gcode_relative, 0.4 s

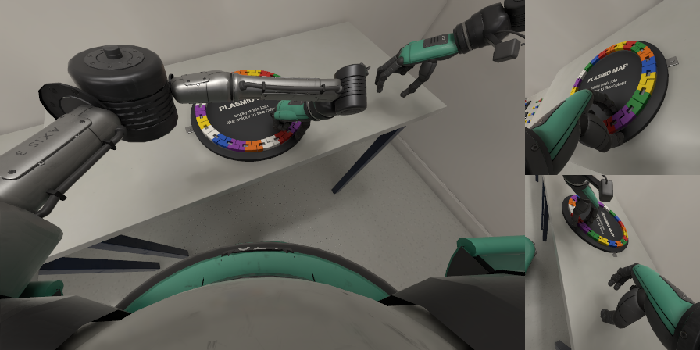R 525 -377 94, 1 1 -100, 43 90 1, 47, tips 15 16 124, 24 78 125, 6 78 125, -10 40 66, -22 39 60. L 452 -96 30, 1 1 -100, -68 -74 -1, 41, tips 15 -19 124, 24 -75 126, 6 -75 125, -10 -40 65, -21 -39 59. Base. Head -2 58. Camera 107 -3 446, 44 -2 -90, -4 -100 0

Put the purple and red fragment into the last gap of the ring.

T1 G91 G1 X0.0 Y0.0 Z0.0 A0.0 B0.0 C0.0 S46.8
T2 G91 G1 X-0.4 Y30.3 Z40.3 A0.0 B0.4 C0.0 S47.2
T2 M100 (ring) 0.1 -0.1 0.9
